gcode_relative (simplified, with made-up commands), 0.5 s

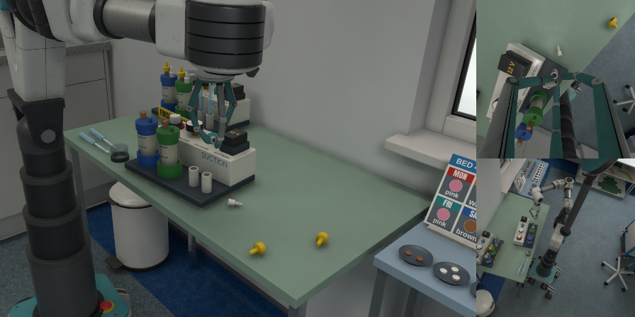R 313 -279 963, 0 0 -100, -98 -20 0, 18, tips 0 -13 198, 17 10 200, -11 9 198. Base. Camera -241 -1096 1394, 55 72 -44, 80 -59 3

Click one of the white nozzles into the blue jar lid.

G91 G1 X-9.8 Y-5.0 Z-49.7 A0.0 B0.0 C-2.8 S3.8
